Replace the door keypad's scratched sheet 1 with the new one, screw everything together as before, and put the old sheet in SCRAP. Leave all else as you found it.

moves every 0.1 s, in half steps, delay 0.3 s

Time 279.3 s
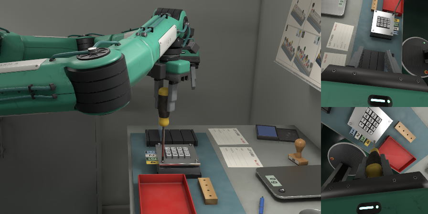C518 R505588518498600499564501423029e474548433 L521592584507571430400500490052e432578651

R499502499499622499500
R499502499499622499500
R499502499499622499500e497488500
R500500497500614500500
R498492496500572500500
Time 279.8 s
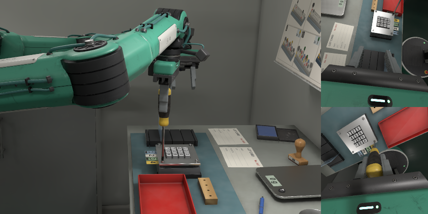C518 R505588518498600501460500408029e473545432 L521592584507571430400500490052e432578651

R497484497500520500500
R497484497500456500500
R497490497500406500500e503504508
R499496499500384500500
R499498499500380500500
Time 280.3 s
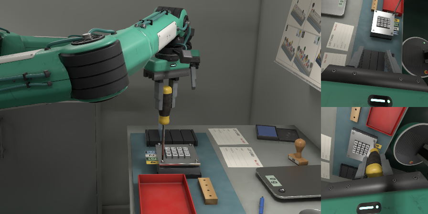C518 R505586518499600502421500438029e472542431 L521592584507571430400500490052e432578651

R497500497501378501500
R497498497501378501500e504514507
R497498497501378501500
R499496499500378500500
R499498499500378500500e503510506
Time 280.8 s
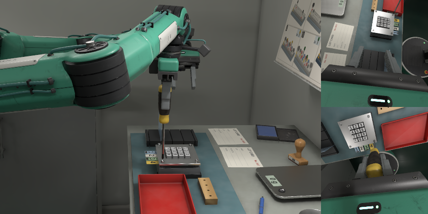C518 R505586518498600500525500403029e474546433 L521592584507571430400500490052e432578651

R499498499500378500500
R497498497501378501500
R497498497501378501500e503514503
R500498497500378500500
R499498499500378500500e500504500
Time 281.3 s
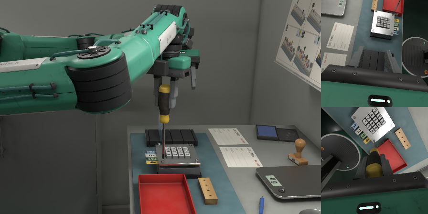C518 R505586518500600498598500479029e474549434 L521592584507571430400500490052e432578651

R499498499501378501500
R500496497501378501500
R499498499500378500500
R499500499500378500500e500506497
R496498499501378501500
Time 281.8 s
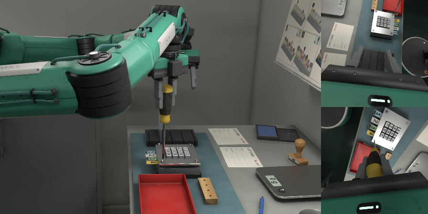C518 R506586518501600499563500578029e475551433 L521592585507571430400500490052e432578651

R497496497501378501500
R499498499501378501500
R499500499500386500500e501510501
R499508499500428500500
R497514497500472500500
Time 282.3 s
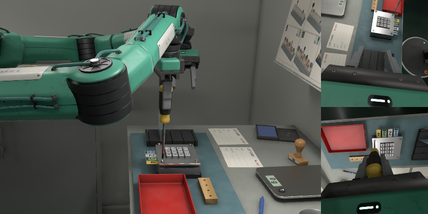C518 R506586518502600501459500591029e475554433 L521592584507571430400500490052e432578651

R497510497
hold
R499500499
R499500499500500500500
R499500499500508500500
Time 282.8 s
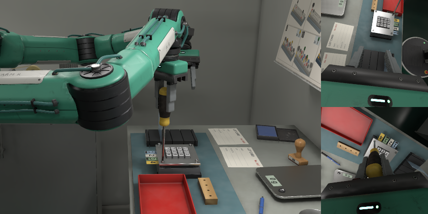C518 R505588518502600501432500573029e475555432 L521592585507571430400500490052e432578651

R499502499501548499500
R497502497501594499500e500492503
R497502497499618499500
R500502497499622499500
R500502497499622499500
R498502496499624499500e500496503
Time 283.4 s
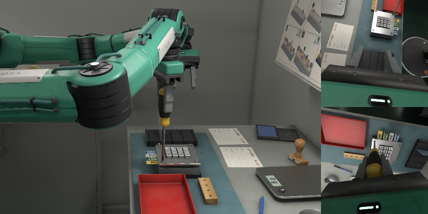C518 R505588518502600500480500598029e475554432 L521592584507571430400500490052e432578651

R498502496500624497500
R498502496499622499500e499488501
R499502499499622499500
R499502499499624499500
R499502499499624499500
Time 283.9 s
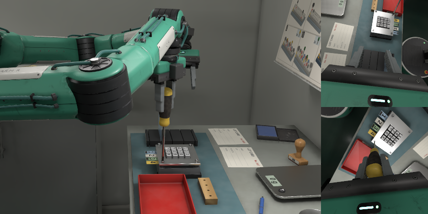C518 R505588518501600499578500562029e475552433 L521592584507571430400500490052e432578651

R500502497499622499500e500496503
R498502496499622499500
R497502497499622499500e497488497
R497502497499622499500
R499502499499624499500
